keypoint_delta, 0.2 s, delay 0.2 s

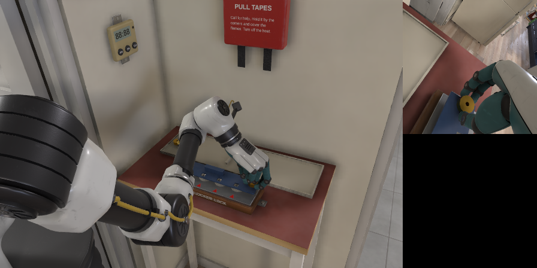R 102 593 664, 0 100 1, 87 0 -50, 18, tips 13 29 124, 25 62 126, 5 62 125, -10 42 56, -22 41 51. Base. Camera 1525, -4 54 84, 100 6 0

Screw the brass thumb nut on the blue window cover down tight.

R501499501513501492485501503t506519494i498491497m501492496r500501500l500500500 B500500500
